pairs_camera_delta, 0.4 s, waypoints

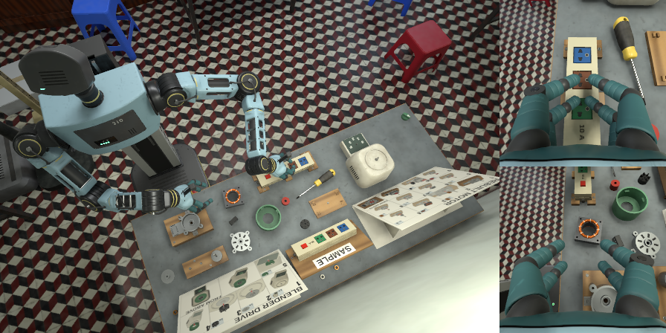R -174 108 1130, 61 0 79, 41 85 -32, 49, tips 19 -33 131, 19 32 131, -19 32 131, -19 -32 131. L 162 -2 1257, 61 1 79, 41 86 -32, 10, tips 19 15 128, 19 -11 127, -19 -11 127, -19 11 127. Base. Camera 2043, -1 -34 -94

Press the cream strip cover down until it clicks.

R: position x=+0 y=+0 z=+0 grip=+1 thumb thumb_x=+0 thumb_y=+0 thumb_z=+0 index index_x=+0 index_y=+0 index_z=+0 middle middle_x=+0 middle_y=+0 middle_z=+0 ring ring_x=+0 ring_y=+0 ring_z=+0 | L: position x=-1 y=+4 z=+13 grip=+23 thumb thumb_x=+0 thumb_y=+10 thumb_z=+3 index index_x=+0 index_y=-13 index_z=+4 middle middle_x=+0 middle_y=-15 middle_z=+5 ring ring_x=+0 ring_y=+16 ring_z=+5
